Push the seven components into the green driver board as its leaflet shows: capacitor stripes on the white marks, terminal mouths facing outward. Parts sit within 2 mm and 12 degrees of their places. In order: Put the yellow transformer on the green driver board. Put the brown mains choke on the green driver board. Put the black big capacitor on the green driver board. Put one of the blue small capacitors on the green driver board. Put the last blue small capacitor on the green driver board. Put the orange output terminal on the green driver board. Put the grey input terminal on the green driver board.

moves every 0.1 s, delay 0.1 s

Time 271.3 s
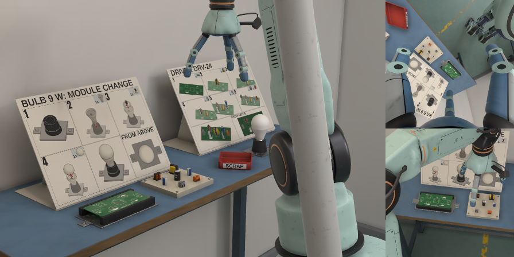C516 R517570604500600500466500406142t500418647i571541647m429541647e536501519

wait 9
Rt500501500i499500500m501500500
Rt500512500i490494500m510494500
R499502501500501500500
R498505503500504500500t500510499i491495499m509495499
R497508504500507500500t500507499i491495499m509495499
R496512507500510500500t500505500i490495500m510494500
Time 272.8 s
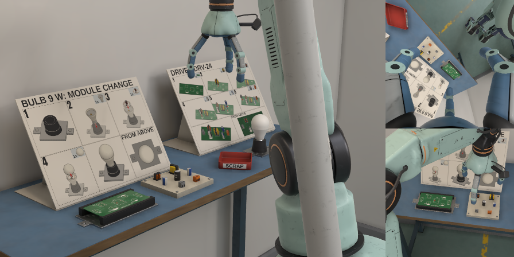C516 R516571605500600500463500407123t500431647i560535647m440535647e536501520

R494516510500515500500t500505500i490494500m510494500
R491522514500520500500t500506500i489494500m511494500
R489526516500524500500t500508500i490494500m510494500
R487529519500529500500t500508500i490494500m510494500
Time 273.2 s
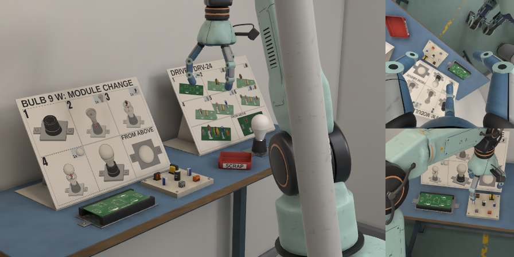C516 R513578609500600500444500417099t500438646i548528647m452528647e534503525

R486531521500532500500t500509500i490494500m510494500
R485533523501535500500t500509500i490494500m510494500
R485533524501536500500t500509500i490494500m510494500
R484533525500537500500t500512500i490494500m511494500
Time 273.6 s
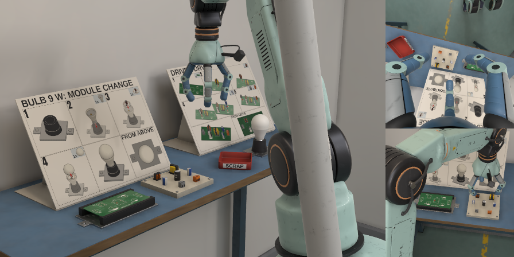C516 R507592618500600500412500452073t500449646i536521647m464520647e531507537

R484533525500537500500t500512500i489494500m511494500
R484533524501537500500t500512500i494497500m505498500
R485532523501536500500t500512500i495497500m505497500
R486529522501533501500t500512500i497498500
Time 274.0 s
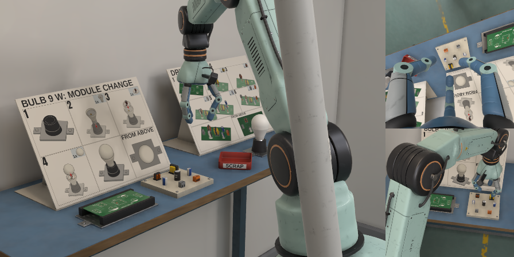C516 R500607629501600499400501506045t500464647i524514647m476514647e525515551

R486530521501532501500t500505498i491495497m509494497
R487528519501529500500t500504500i499499500m501499500
R488526518501527500500t500506498i493496497m507496497
R489525517500526501500t500513496i486492493m514492493
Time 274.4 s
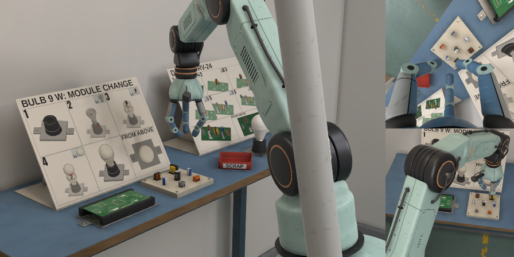C516 R494619637501600500414501551030t500474646i518511645m482510645e521525561

R490524516500524501500t500500501i503502501m497502501
R491522514501521500500
R492520512501519500500
R493517510500516500500
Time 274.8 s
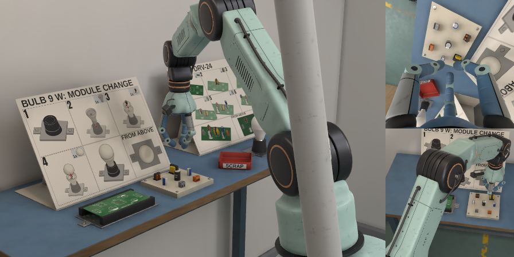C516 R490630644500600500438500578025t500478646i517510645m483510645e518534569

R494516509500514500500
R495515508501512500500
R496513507501510500500
R497510506500507501500
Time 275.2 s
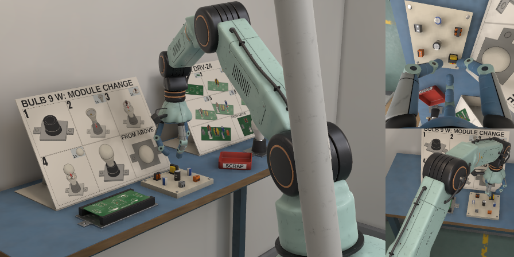C516 R487637648500600500457500590032t500476647i521512646m479512646e516541574

R498509504500506501500
R498507503500505500500
R498506502
R499505501501501500500
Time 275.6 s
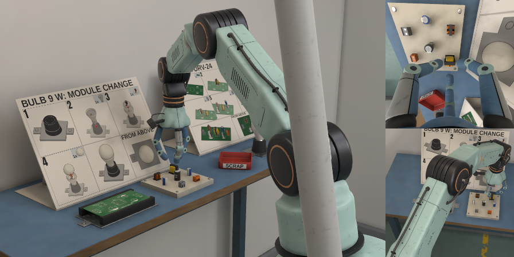C516 R486641650500600500466500594032t500476647i521512646m479512646e515545576

R500503501501501500500
R500502500
hold
hold
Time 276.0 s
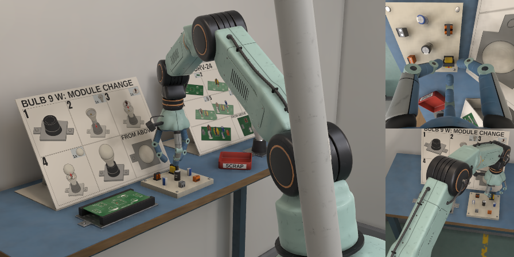C516 R485643651500600500467500594032t500476647i521512646m479512646e514545576

R500500500
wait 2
R500501499
R501503498500501500500
R501505498
R500508499
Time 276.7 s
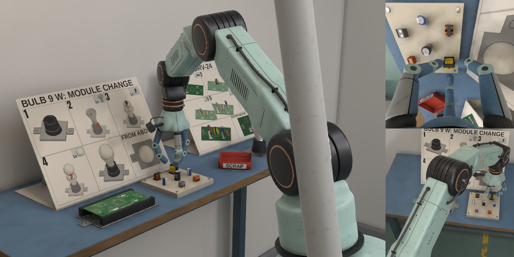C516 R485644650500600500468500595032t500476647i521512646m479512646e514545576

R500510500
R500510500
R500508500
R500505500t500505500i496498500m504498500
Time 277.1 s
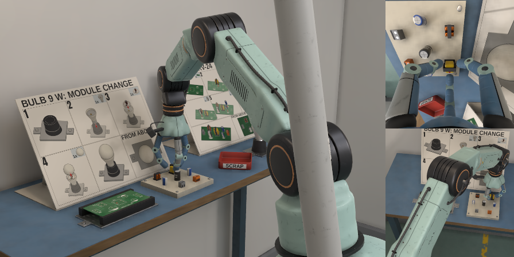C516 R486647650500600500468500595032t500476647i521512646m479512646e514547577

hold
Rt500505500i496497500m504498500
Rt500505500i496497500m504498500
Rt500503500i496497500m504497500
